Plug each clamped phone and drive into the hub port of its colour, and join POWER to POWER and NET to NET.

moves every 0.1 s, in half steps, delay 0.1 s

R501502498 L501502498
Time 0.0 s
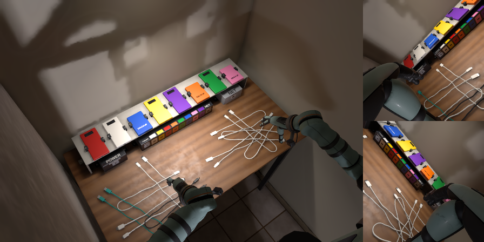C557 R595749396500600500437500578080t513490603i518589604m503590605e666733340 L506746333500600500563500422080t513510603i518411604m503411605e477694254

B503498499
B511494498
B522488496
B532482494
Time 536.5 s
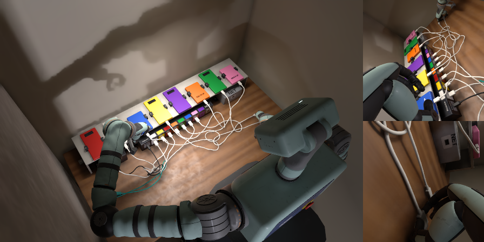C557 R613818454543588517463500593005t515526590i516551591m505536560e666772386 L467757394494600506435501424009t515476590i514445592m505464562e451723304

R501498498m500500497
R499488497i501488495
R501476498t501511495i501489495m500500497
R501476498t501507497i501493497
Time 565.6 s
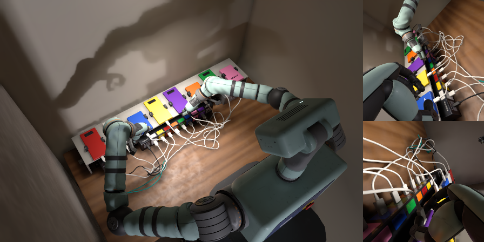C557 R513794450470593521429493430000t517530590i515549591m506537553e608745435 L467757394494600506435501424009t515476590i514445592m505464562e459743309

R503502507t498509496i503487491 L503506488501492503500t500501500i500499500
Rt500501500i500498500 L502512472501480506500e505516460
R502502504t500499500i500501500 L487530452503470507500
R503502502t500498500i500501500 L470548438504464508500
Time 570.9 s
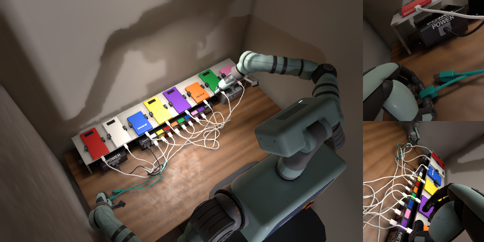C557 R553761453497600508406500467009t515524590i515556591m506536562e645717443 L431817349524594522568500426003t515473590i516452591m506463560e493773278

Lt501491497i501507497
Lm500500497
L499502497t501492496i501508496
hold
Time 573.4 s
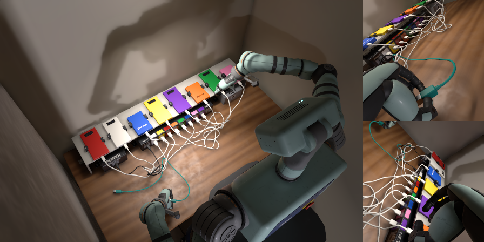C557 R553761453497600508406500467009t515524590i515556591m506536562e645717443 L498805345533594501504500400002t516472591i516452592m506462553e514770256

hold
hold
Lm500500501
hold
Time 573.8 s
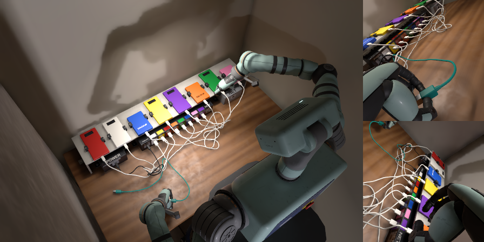C557 R553761453497600508406500467009t515524590i515556591m506536562e645717443 L498805345533594501504500400003t515473590i515452592m506462552e514770256

hold
hold
R500504493504490501500t499497500i499502500 L508490510500504500500
R499510484509478504500 L516480526500508500500
R494522459514466507500 L530482552500512500500e470520545
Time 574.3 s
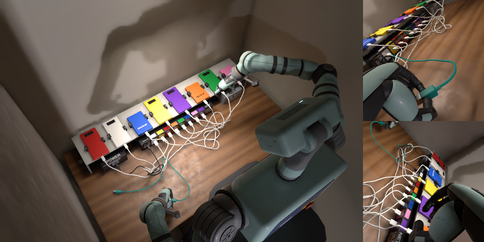C557 R553762452497600509407500464010t515524590i515556591m506536562e645717443 L498804346533594501503500400003t515473590i515452592m506462553e513770257

R490536433518458510500 L546484578500514500500e470534572
R489546417517454511500 L555488590500512500500t501490496e476536588
R488550412511456515500 L557492594504512501500t501488495i502510494e490534590
R487550409497458529500 L558494593524512497500t501487493i503512492e526532571
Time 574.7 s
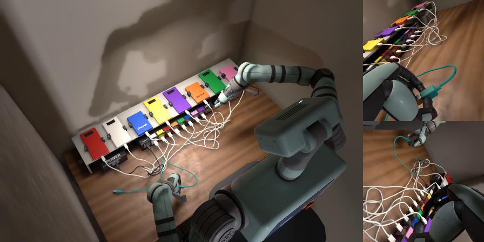C557 R550768439485597519422500438013t514521590i514558591m506536562e645724442 L508801362533594497493499400003t515473590i515452592m506462553e507776271

R487552409480458544500 L556496592545512494500t501485492i503514491e558530549
R488552412467462548500 L556496592556512492500t502483490i504515489e567524541
R484554417462464545500 L557496590557510491500t502481489i504517488e543514537
R475554430459468542500 L552496584556510490500e517508531
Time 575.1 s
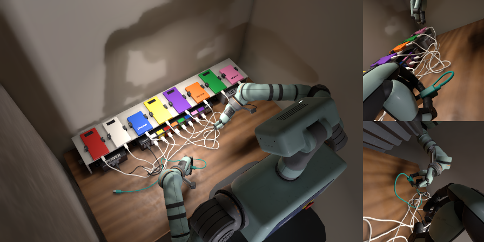C557 R546779419455589498448472419013t514521590i514558591m506536562e647743434 L520799384537591520484527405003t515473590i515452592m506462553e516783285

R471552444455474537500 L544498574557512488500t502480488i504518487e497504529
R476540464454482529500 L528500551557510488500e494502520
R484526482454490522500e452558450 L514502529552506487500e502502511
R492514490470496511500e469538464 L505504511533502491500e505502506
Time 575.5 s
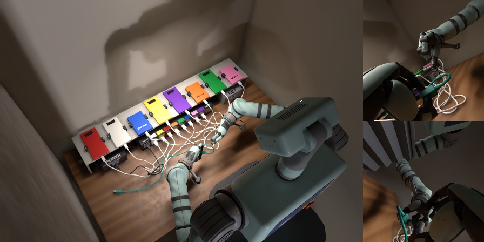C557 R540789405436566460477434428013t514521590i514558591m506536562e639763421 L531797401547572550480565426002t516472591i516452592m506462553e516784291

Lt501482489i503517489
R501502498500500500500 Lt501486492i503513492m500500499
L500502500t500490495i502509495
hold
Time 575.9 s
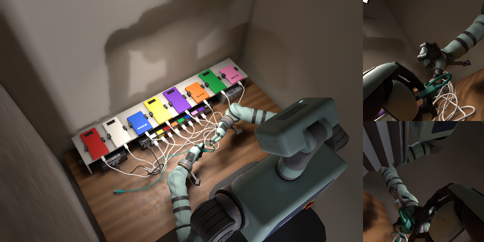C557 R539790404434557451482424437013t514521590i514558591m506536562e635768416 L531797402550562560482575437002t516472591i515452592m506462553e517784292

hold
hold
hold
hold
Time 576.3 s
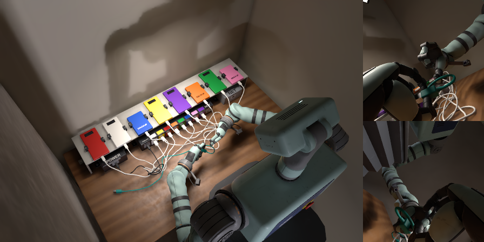C557 R539790404434557451482424437013t514521590i514558591m506536562e635768416 L531797403550562560482575437002t515472591i519452592m506462552e517784292

hold
hold
R498506492512506503500e508512481
R493512486522512507500
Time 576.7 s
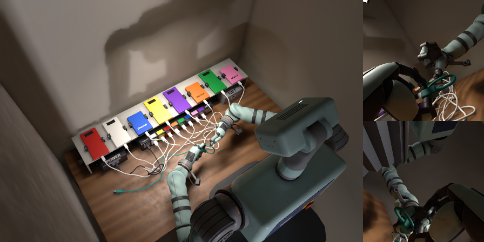C557 R539790404434557451482424437013t514521590i514558591m506536562e635768416 L531797403550562560482575436002t515472591i519452592m506462552e517784292

R488514482520512506500e509522465
R484518482515510506500e500520471 Lt502490495i498510494m500500501
R480520486509506504500
R481520489504504501500
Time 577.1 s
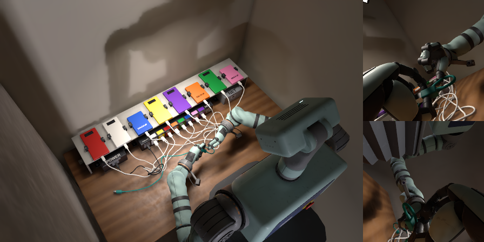C557 R536793401428560465480433428013t514521590i514558591m506536562e637772409 L531797403550562560482575437002t515472591i518452592m506462552e517784292

R482514490502502501500
R488510492
Rt500500501
R499504497
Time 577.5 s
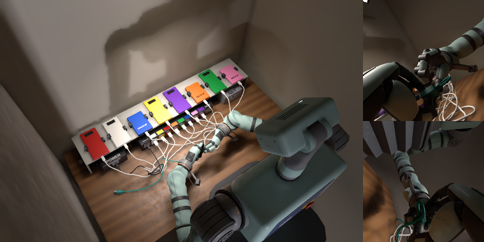C557 R532796399427560467479434427013t514521590i514558591m506536562e634774407 L531797403550562560482575436003t516472591i515452592m506462553e517784292

hold
hold
hold
Rt500501500i500499500
Rt501505500i501495501
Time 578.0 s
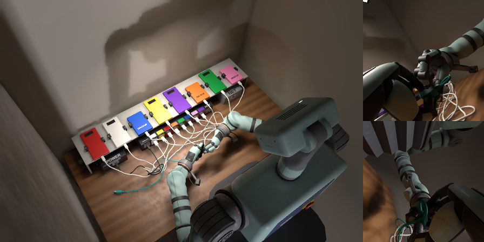C557 R532797399427560467479434427013t514521591i514558591m506536562e634774407 L531797403550562560482575436003t516472591i515452592m506462553e517784292

hold
Ri501495500
Ri500494500
Ri500494500
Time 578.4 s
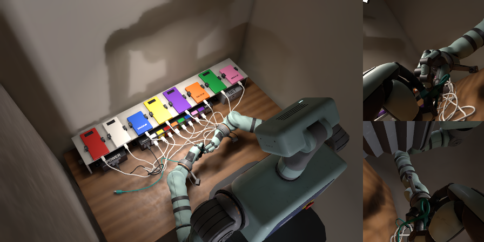C557 R532797399427560467479434427007t515525591i515553592m506536562e634774407 L531797403550562560482575436003t516472591i515452592m506462553e517784292

Rt500502500i500499500
Rt500503499i500501499
R500502500t500504499
Rt500503497i501494497
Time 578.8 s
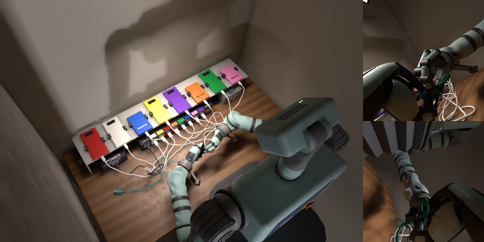C557 R532797399427560467479434427005t515526591i515551592m506536562e634774407 L531797403550562560482575436003t516472591i515452592m506462553e517784292

Rt501509495i502488494m500500498
Rt501514492i503483491m500500497
hold
Rm500500497
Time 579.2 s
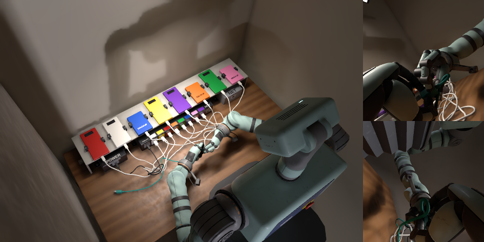C557 R532797399427560467479434427004t515527590i515550591m506536560e633774407 L531797403550562560482575436003t517472591i515452592m506462553e517784292

Rt502515492i503484491m500500497
hold
Ri503484490m500500497
Lt500490495i502509494
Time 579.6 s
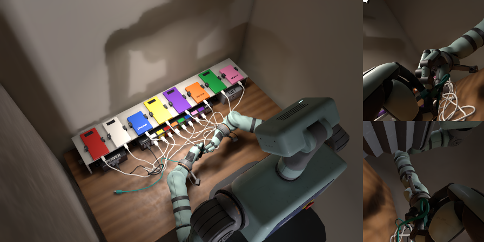C557 R532797399427559467479434427004t515526591i515549592m506536557e633774407 L531797403550562560482575437003t517473591i515452592m506462553e517784292

Lt500491496i502508495
Rt502516491m500501498 Lt500496498i501504498
Lt500501500i499500500
Li499499500
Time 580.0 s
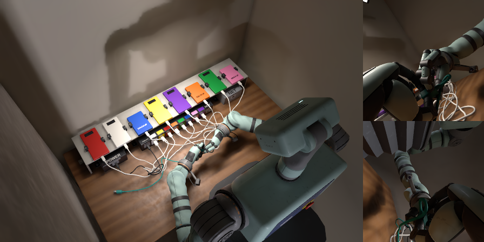C557 R532797399427560467479434427004t515526591i515549592m506537555e634774407 L531797403550562560482575436003t516473591i517452592m506462553e517784292

Lt500502500i499498500
Lt500502500i499498500
Lt500504500i499496500
Lt499507499i499491499m500501504
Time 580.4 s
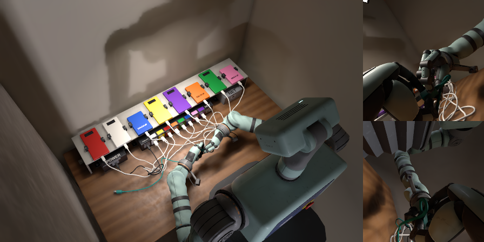C557 R532797399427560467479434427004t515526591i515549592m506537553e633774407 L531797403550562560482575436006t516475591i515450592m506462553e517784292

Lt498504499i499493499m500502506
Lm500502506
Lm500500505
Lm500500504
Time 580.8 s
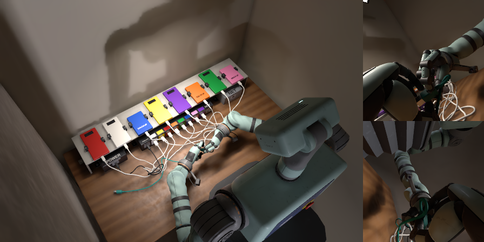C557 R532797399427560467479434427004t515526591i515549592m506537553e633774407 L531797403550562560482575436014t514480590i514443591m506464559e517784292

L499500497
hold
L498498496
L492492490
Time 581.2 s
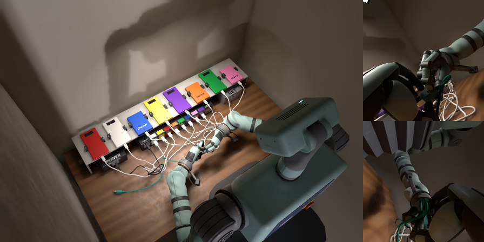C557 R532797399427560467479434427004t515526591i515549592m506537553e633774407 L531797402550562560482575436014t514480590i514442591m506464562e517784292

L487486484
L483476476482500505500
L475464469458502512500e411476478
L472452466441502515500
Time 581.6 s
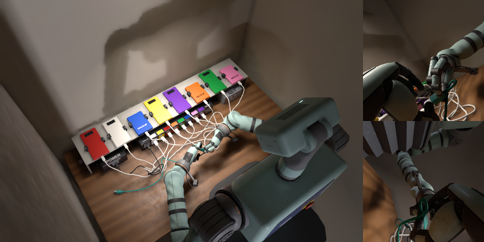C557 R532797399427559467479434427004t515526591i515549592m506537553e633774407 L528792398549570552479567429014t514480590i514442591m506464562e511782288

L474448468430500518500
R500502500508500496500 L475444473423498520500
R500500500518498491500 L477438477422498522500
R501500498534496482500 L462438481447504522500
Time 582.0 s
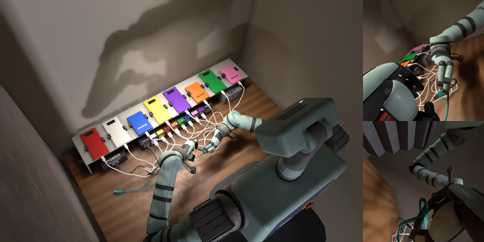C557 R532797399428563470478438424004t515526591i515549592m506537553e634774408 L521781390536593508473518406014t514480590i514442591m506464562e486773296

R501502496550496476500 L439444487481514521500e425424539
R499500494558496472500 L423454496499520519500e452444511
R500500493559494470500 L412462505505522518500e461452505
R501500498547496477500 L406468513508522517500e469458503
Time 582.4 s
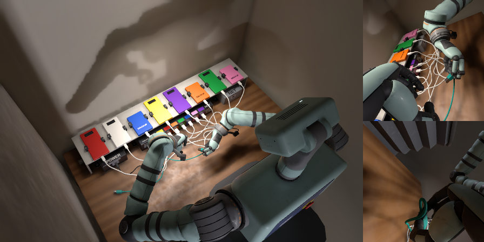C557 R532797399443582496472476407004t515526591i515549592m506537553e634767418 L506769388520598492462500407014t514480590i514442591m506464562e467756306

R500500500533498484500 L404472517509520516500e475462505
R501500498520498489500 L404474517509520516500e480466508
L404474517509518518500e483470510
L409474516509518518500e487474513
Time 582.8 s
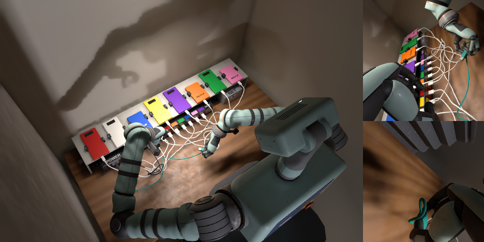C557 R532797400452587514473500404004t515526591i515549592m506537553e629761424 L484762392507600496448500415014t514480590i514442591m506464562e461747307

L419478512510520517500
L443486509510518514500
L471492504509514511500
L490496500506508509500
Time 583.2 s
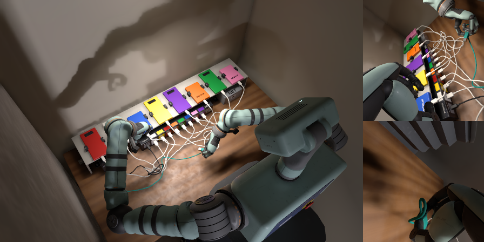C557 R532797400452587513473500404004t515526591i515549592m506537553e629761425 L468758395496600504437500423014t514480590i514442591m506464562e459743310

hold
hold
hold
hold
R509502504500510500500t502518490i504482488
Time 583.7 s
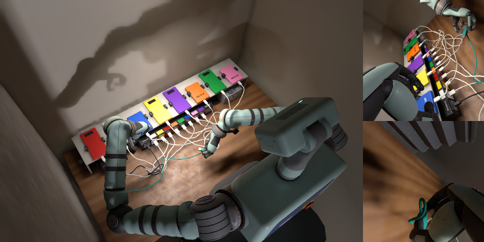C557 R532797400452587513473500404004t515526591i515549592m506537553e629761425 L467758395493600505435499424014t514480590i514442591m506464562e459743310

R519502508500522500500t502520488i504481486
R531502511500534500500i505480486
R543502519500546500500m500501499e560518468
R549502524500554500500e566524456
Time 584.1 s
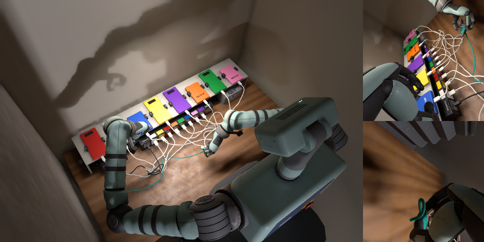C557 R536798402455587521458500409004t515526591i515549592m506537553e635762423 L467758395493600505435500424014t514480590i514442591m506464562e459743310

R552502523499556497500t502521487e564522449
R554502524498556499500e560522444
R554502527500556500500e556522436
R556504528501554498500e549522432
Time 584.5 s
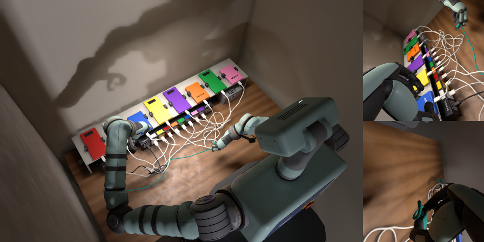C557 R548797408468588536425500434004t515526591i515549593m506538552e650767412 L467758395493600505435500424014t514480590i514442591m506464562e459743310

R557504529501554498500
R560504529500554500500
R562504530500554500500
R562504533501554498500
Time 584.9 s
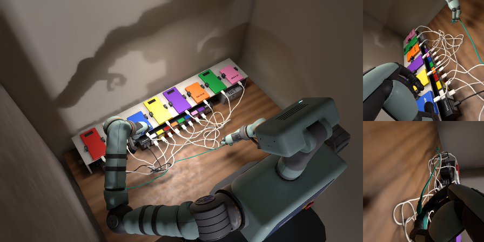C557 R561798415486588545404500471004t515526591i515549593m506538552e660771397 L467758395493600505435500424014t514480590i514442591m506464562e459743310

R564504534501552498500
R567506536500550500500
R569506537500550500500
R571506538501548498500
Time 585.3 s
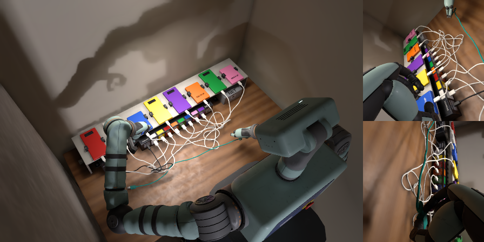C557 R576798423505588547401500510004t515526591i515549593m506538552e666772382 L467758395493600505435500424014t514480590i514442591m506464562e459743310

R571506538501546498500
R568506539500542500500
R561506535500536500500
R544506525501526498500
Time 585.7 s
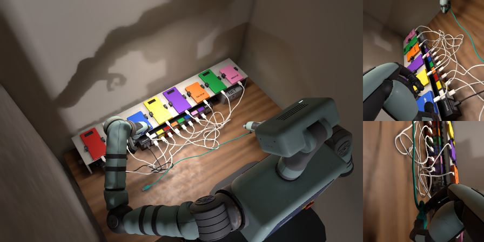C557 R592799432520589542410500544004t515526591i515549593m506538552e668772371 L467758395493600505435500424014t514480590i514442591m506464562e459743310

R526504515501514498500
R513502506501506498500
hold
R501502498500500500500
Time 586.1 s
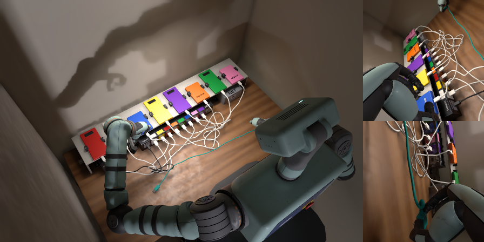C557 R599799436526588539417500556004t515526591i515549593m506538552e668773369 L467758395493600505435499424014t514480590i514442591m506464562e459743310

hold
hold
R508502506500502500500
R518502512
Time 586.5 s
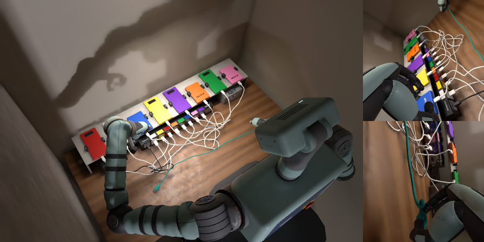C557 R599800436526588539417500556004t515526591i515549593m506538552e668773368 L467758395493600505435499424014t514480590i514442591m506464562e459743310

R533504523500504500500
R546506532500508500500
R551506535500508500500
R553504536500508500500
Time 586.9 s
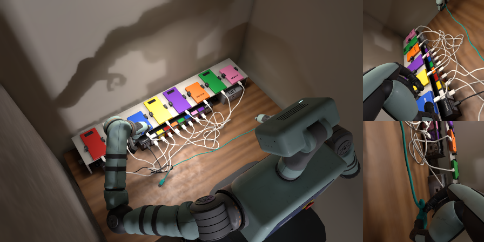C557 R607800442528588537420500560004t515526591i515549593m506538552e672770370 L467758395493600505435499424014t514480590i514442591m506464562e459743310

R553504536500508500500
R553504536500508500500
R553506536501510498500
R553506536503510499500
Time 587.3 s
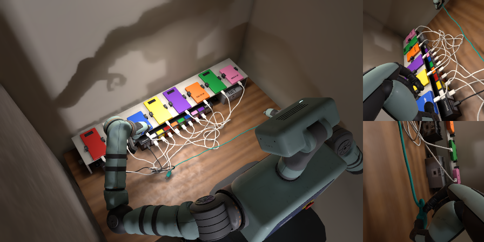C557 R619801450530589535424500564004t515526591i515549593m506538552e678765372 L467758395493600505435499424014t514480590i514442591m506464562e459743310

R548504533502508501500
R542504527500506500500
R533504520
R520502514500502500500
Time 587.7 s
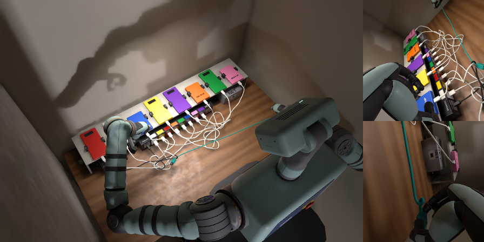C557 R629801457532588534427500569004t515526591i515549593m506538552e682761373 L467758395493600505435499424014t514480590i514442591m506464562e459743310

hold
R503502499
hold
hold
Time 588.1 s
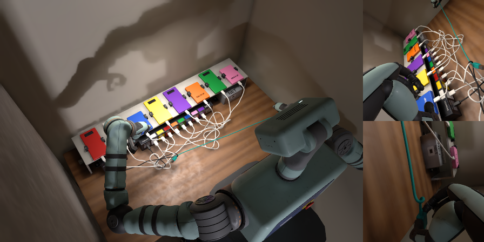C557 R631801458532588534428500569004t515526591i515549593m506538552e683759374 L467758395493600505435499424014t514480590i514442591m506464562e459743310

hold
hold
hold
Re493508495
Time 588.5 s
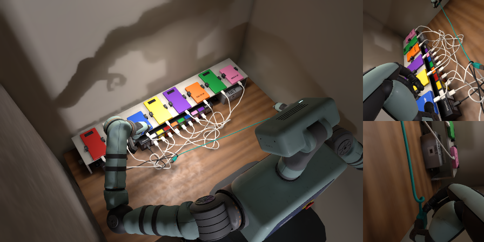C557 R631801458532588534428500569004t515526591i515549593m506538552e683759374 L467758395493600505435499424014t514480590i514442591m506464562e459743310

Re476528481
Re460542470
Re449548468
Re444546469
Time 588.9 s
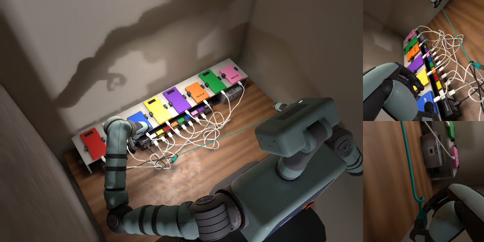C557 R631801458532588534428500569004t515526591i515549593m506538552e678765370 L467758395493600505435499424014t514480590i514442591m506464562e459743310

Re456532480
hold
hold
hold
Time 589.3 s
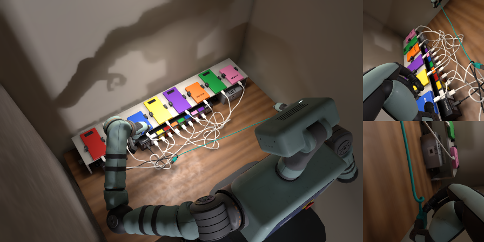C557 R631801458532588534428500569004t515526591i515549593m506538552e670772366 L467758395493600505435499424014t514480590i514442591m506464562e459743310

R498500499500490500500
R493498500500478500500
R474496502500462500500
R455496506500448500500
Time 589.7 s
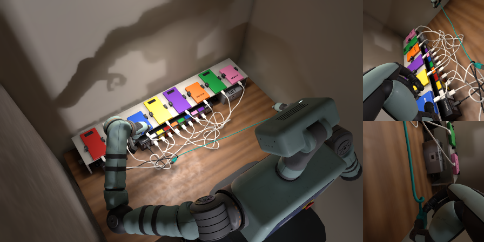C557 R629801458528588537420500560004t515526591i515549593m506538552e673769367 L467758395493600505435499424014t514480590i514442591m506464562e459743310

R437498508500442500500
R426500510500440500500e519468576 L500502500
R421502509499440502500
R419500508499442502500
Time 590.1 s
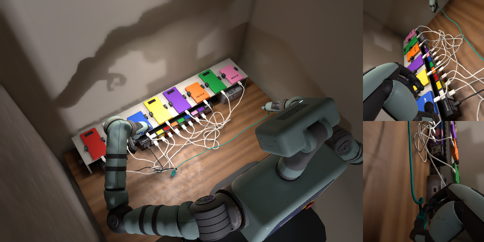C557 R614800460511588546402501520004t515526591i515549593m506538552e680762381 L467758395493600505435499424014t514480590i514442591m506464562e459743310

R419500508499442502500e482478587
R420502511499442502500e467486584
R422514519500442500500e451496583
R425528529500444500500e433506577
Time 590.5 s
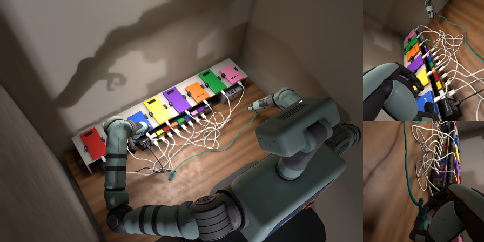C557 R595801463490588546403501477004t515526591i515549593m506538552e676757399 L467758395493600505435499424014t514480590i514442591m506464562e459743310

R436538536499454502500e426514563
R451544539499464502500
R471536529500478500500
R484522516501488498500
